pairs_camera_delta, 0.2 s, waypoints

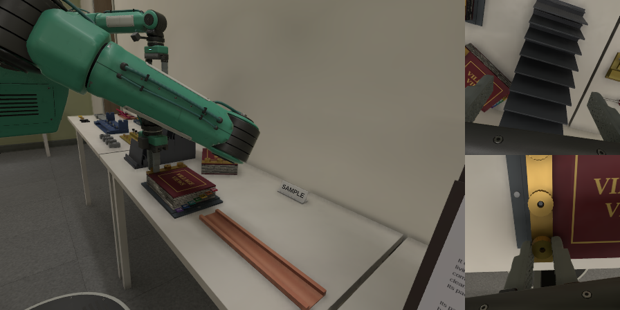R -273 43 854, -6 95 31, 73 25 -64, 21. L -313 -318 1017, -6 95 31, -71 -26 66, 110. Base. Camera 395, 6 -95 -31

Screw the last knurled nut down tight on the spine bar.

R: position x=+0 y=+1 z=-1 rotation rx=-1.7 ry=+25.4 rz=+8.3 grip=-21 | L: position x=+0 y=+0 z=+0 rotation rx=+0.0 ry=+0.0 rz=+0.1 | base forward=+0 left=+0 turn_left=+0.0
